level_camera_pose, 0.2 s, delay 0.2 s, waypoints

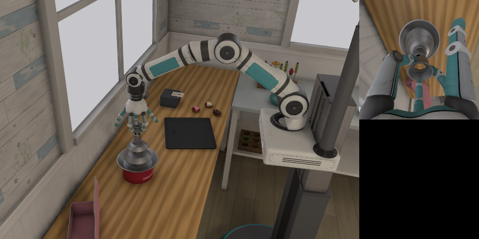R -153 940 1413, 1 100 1, 21 1 -98, 40, tips 0 -23 146, 96 -32 142, 18 25 146, -18 25 146, -89 -29 145. Base. Camera 2004, 3 53 84, 100 -5 0
R462735603501600501521501402040t500500500i500500500m500500500r500500500l500500500 B500500500

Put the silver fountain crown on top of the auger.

R462736603500600500521500402026t500514493i503499498m488489493r513489493 B500501500
